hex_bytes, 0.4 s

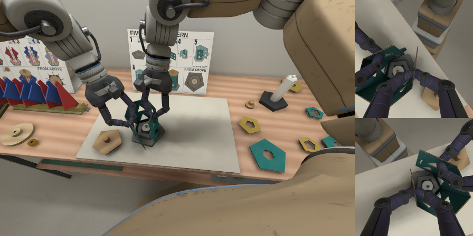R -75 333 252, -17 93 -32, -89 0 45, 0, tips 0 -5 145, 0 7 145. L -151 334 224, 29 93 -23, -62 0 -78, 0, tips 0 6 144, 0 -5 145. Base. Head -20 54. Camera 483, 0 81 59, 100 0 0

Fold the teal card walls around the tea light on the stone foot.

82383B8157349AB9A2FFF8008008008008008008207B58108A899A68EFFF800800800800800800800800800800800
